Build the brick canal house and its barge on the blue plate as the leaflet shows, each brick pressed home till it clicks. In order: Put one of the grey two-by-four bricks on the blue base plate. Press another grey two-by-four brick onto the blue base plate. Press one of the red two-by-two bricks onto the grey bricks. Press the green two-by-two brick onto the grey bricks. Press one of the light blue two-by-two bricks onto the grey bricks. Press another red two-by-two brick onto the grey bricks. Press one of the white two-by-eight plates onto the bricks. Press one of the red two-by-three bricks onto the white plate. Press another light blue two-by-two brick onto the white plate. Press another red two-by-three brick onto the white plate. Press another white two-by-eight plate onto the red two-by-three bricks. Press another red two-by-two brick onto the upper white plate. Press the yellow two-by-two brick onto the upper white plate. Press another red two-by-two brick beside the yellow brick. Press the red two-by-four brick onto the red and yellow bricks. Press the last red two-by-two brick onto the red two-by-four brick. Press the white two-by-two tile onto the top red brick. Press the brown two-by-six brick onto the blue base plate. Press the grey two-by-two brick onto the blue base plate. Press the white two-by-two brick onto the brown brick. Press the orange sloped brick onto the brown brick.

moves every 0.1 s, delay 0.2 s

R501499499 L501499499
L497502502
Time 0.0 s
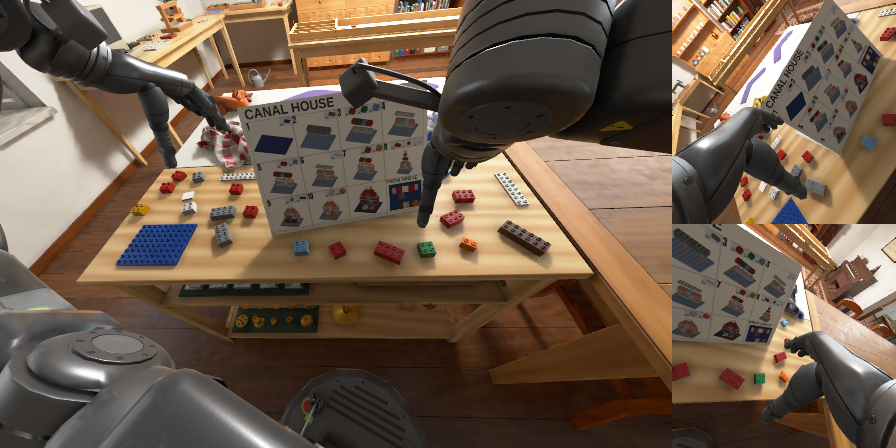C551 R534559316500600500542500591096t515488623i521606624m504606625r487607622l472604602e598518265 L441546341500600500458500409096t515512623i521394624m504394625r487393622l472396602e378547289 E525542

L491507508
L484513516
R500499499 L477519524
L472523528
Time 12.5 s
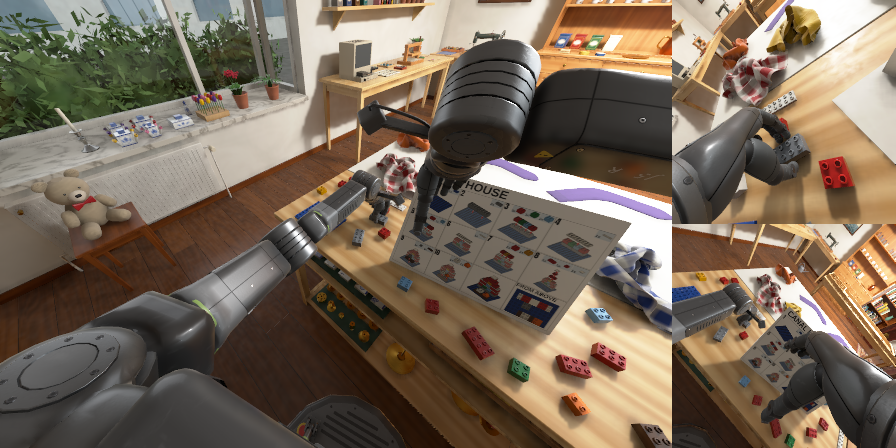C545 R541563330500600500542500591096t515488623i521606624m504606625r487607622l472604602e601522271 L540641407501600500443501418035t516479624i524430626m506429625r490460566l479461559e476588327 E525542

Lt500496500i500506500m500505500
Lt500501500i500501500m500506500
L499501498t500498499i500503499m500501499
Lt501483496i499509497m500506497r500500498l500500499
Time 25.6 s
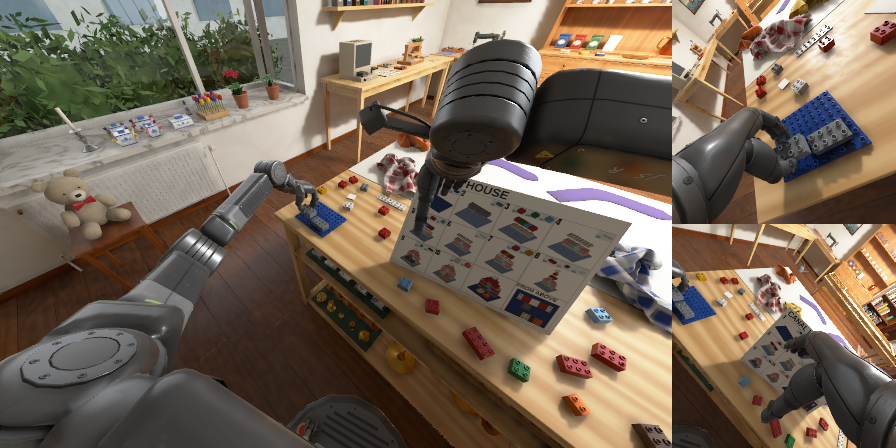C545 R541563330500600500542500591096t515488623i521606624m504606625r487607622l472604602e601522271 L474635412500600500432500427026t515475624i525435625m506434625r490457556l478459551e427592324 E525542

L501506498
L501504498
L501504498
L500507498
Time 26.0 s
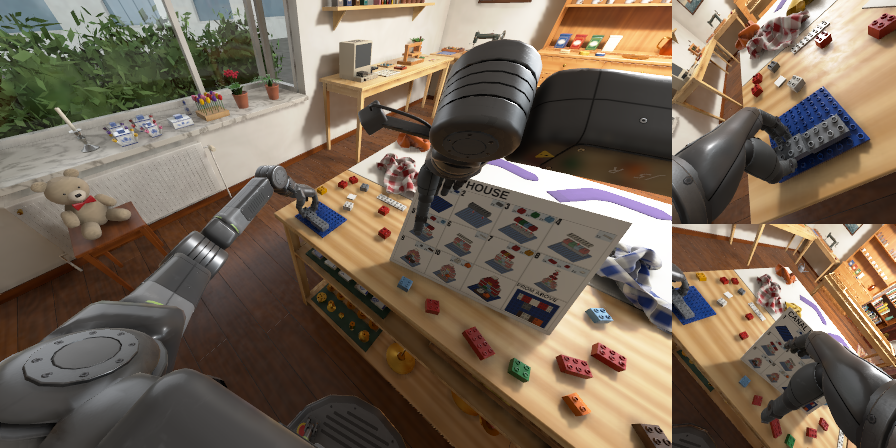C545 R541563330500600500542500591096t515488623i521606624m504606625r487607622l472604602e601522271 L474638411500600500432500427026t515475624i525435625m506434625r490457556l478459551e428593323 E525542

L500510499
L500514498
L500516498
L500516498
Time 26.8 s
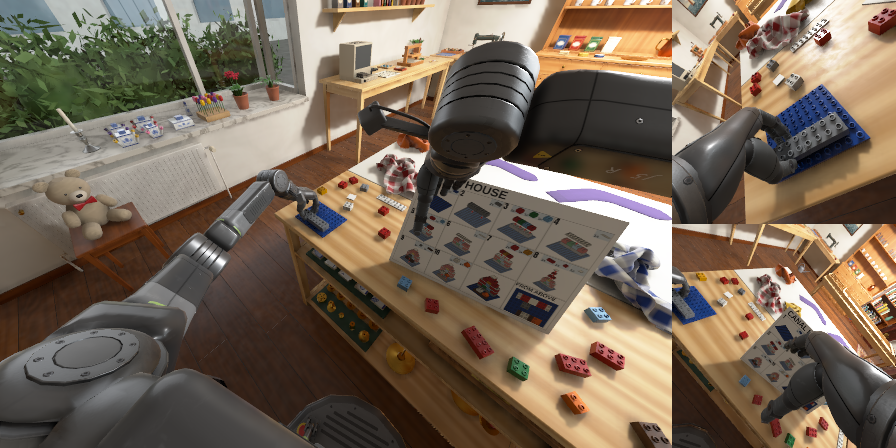C545 R541563330500600500542500591096t515488623i521606624m504606625r487607622l472604602e601522272 L475640412501600501432501427025t515476624i525436625m506435625r490457556l478459551e429594324 E525542

L500501499t500501500i500501500m500501500
L500500499i500499500m500499500
L500498499t500501500i500498500m500498500
L500488498t500501500i500498500m500498500
L502476496t500501500i500497500m500497500
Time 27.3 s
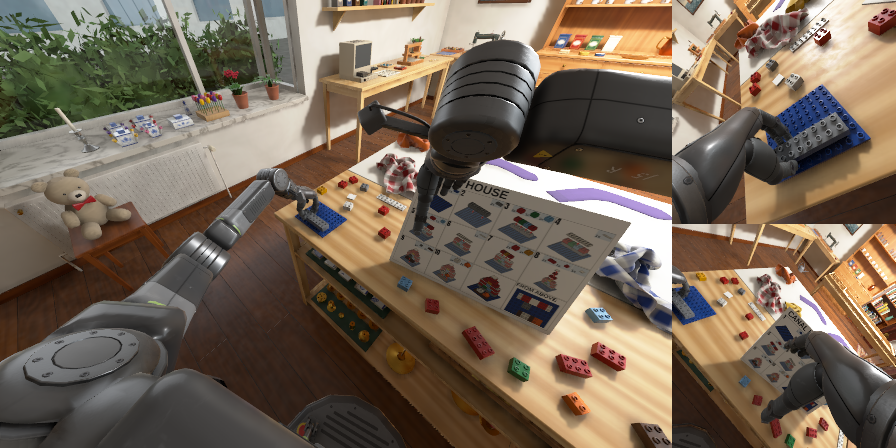C545 R541564330500600499542500591096t515488623i521606624m504606625r487607622l472604602e601522271 L474640411500600500432500427030t515479624i525435625m506434625r490457556l478459551e428593323 E525542

L511471487500504500500t500506500i500492500m500492500r500502503l500501502
L522474477500508500500t500510500i500486500m500487500r500503504l501502505e491496499
L532482468500511500500t500508500r500502507l500501504
L537489462500512500500t500504500i499493500
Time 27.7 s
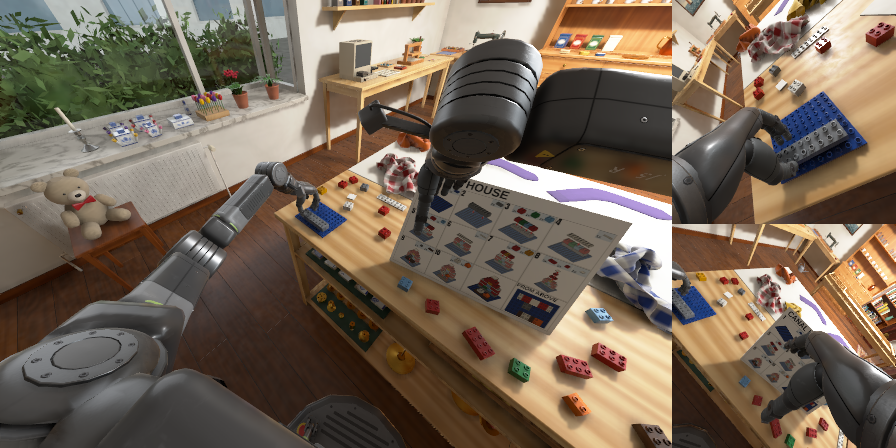C545 R541563330500600500542500591096t515488623i521606624m504606625r487607622l472604602e601522271 L479630407500600500428500431044t515484625i525426625m507425625r490459559l478460553e425591323 E525542

L539494459499513500500m500498500r500500504l500500502
L540496459500514500500
L541497459500514500500r500500502
L540497459499514499500r500500502l500500502
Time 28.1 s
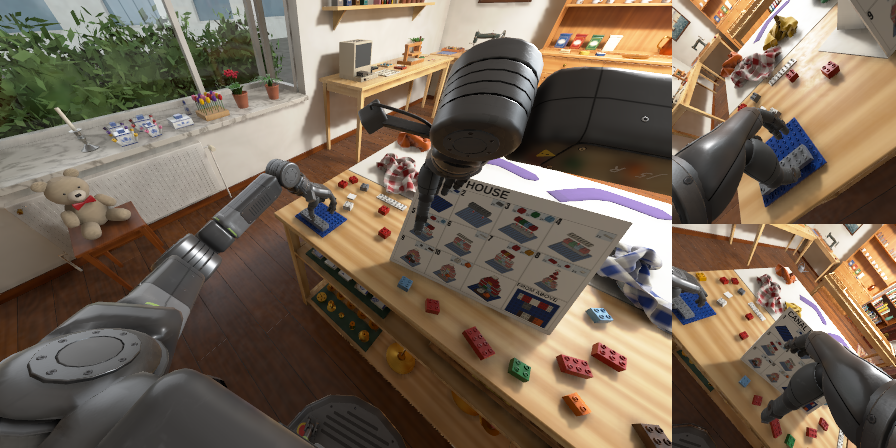C545 R541563330500600500542500591096t515488623i521606624m504606625r487607622l472604602e601522271 L495627390499600500416500446054t515488624i524419625m507419625r490460564l478460557e425594321 E525542

L540497459499514499500
L540498459500514500500
L540498459500514500500l501500501
L540497459500514500500
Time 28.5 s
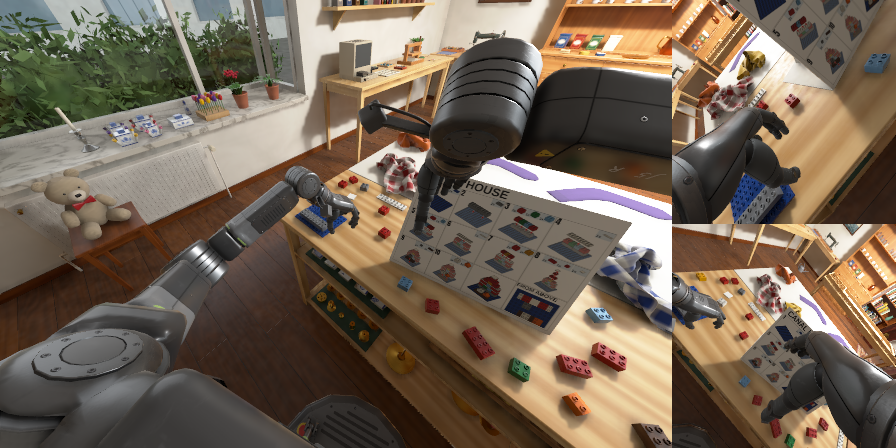C545 R541563330500600500542500591096t515488623i521606624m504606625r487607622l472604602e601522271 L512626373500600500407500464055t515488625i524419625m507419625r490460566l478460559e430598321 E525542

L539497460500513500500
L540497459500514500500
L540497459499514500500
L539497459499514500500
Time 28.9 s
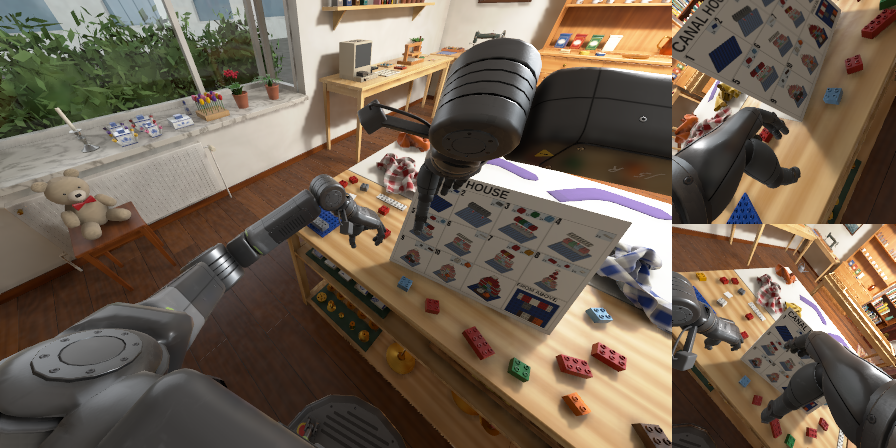C545 R541563330500600500542500591096t515488623i521606624m504606625r487607622l472604602e601522271 L529626356500600500401500484055t515488625i524419625m507419625r490460566l479460559e439601321 E525542

L540497459500514500500
L540497459500513499500
L540498459500513499500
L539501459500514500500
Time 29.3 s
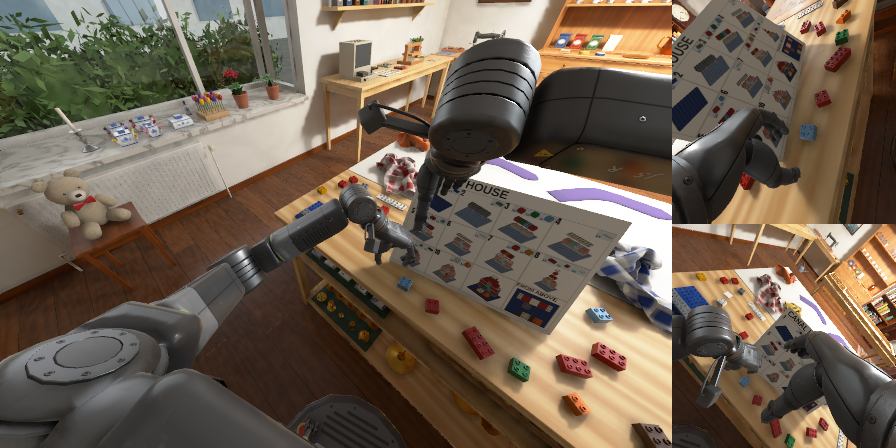C545 R541563330500600500542500591096t515488623i521606624m504606625r487607622l472604602e601522271 L543625341499600500400499502055t515488625i524419625m507419625r490460566l479460559e452602322 E525542

L536506463500513500500
L530511469500510500500
L519514479500506500500
L508514490500503499500
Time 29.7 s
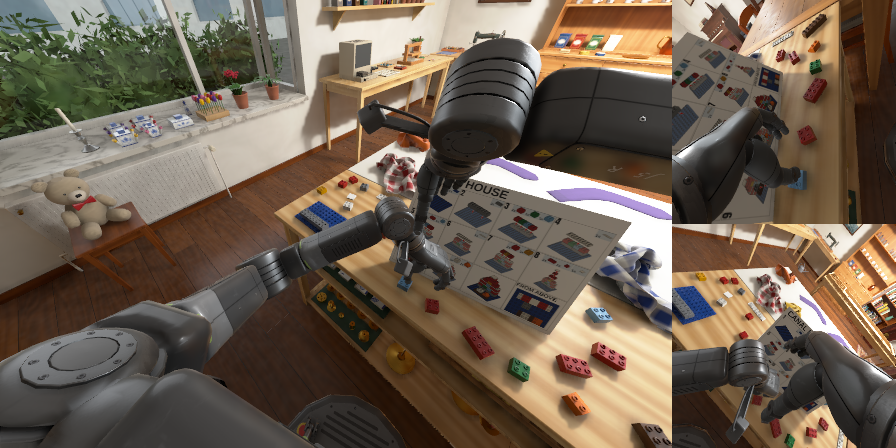C545 R541563330500600500542500591096t515488623i521606624m504606625r487607622l472604602e601522271 L559627325499600500402499521055t515488625i524419625m507419625r490460566l479460559e466604319 E525542

L501510497
L499505500
hold
hold
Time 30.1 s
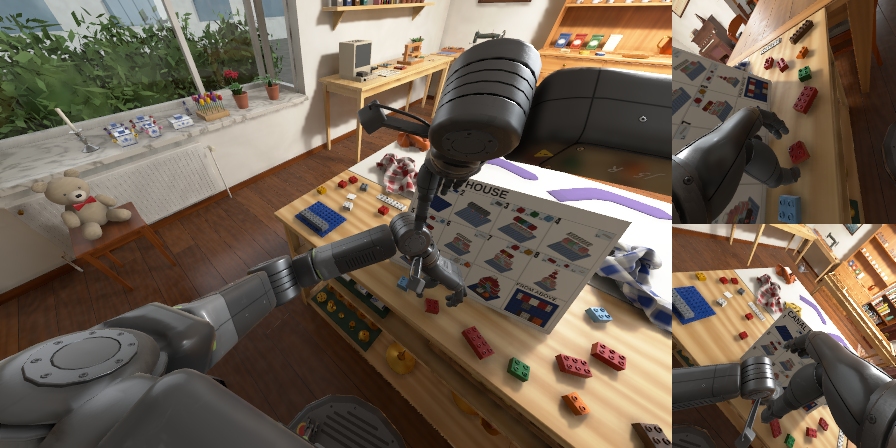C545 R541563330500600500542500591096t515488623i521606624m504606625r487607622l472604602e601522271 L563632321500600500403500525055t515488625i524419625m507419625r490460566l479460559e467605318 E525542

hold
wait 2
L498500499
hold
hold
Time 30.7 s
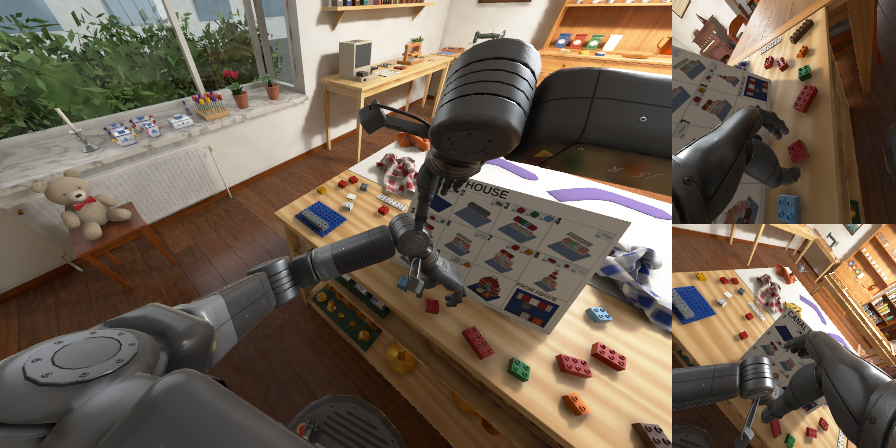C545 R541563330500600500542500591096t515488623i521606624m504606625r487607622l472604602e601522271 L562633321500600500403500525055t515488625i524419625m507419625r490460566l479460559e467605318 E525542

L500499500
hold
L500500499t500497500i500503500m500502500
L501506498t500495500i500505500m500505500
L503514497t500495500i500505500
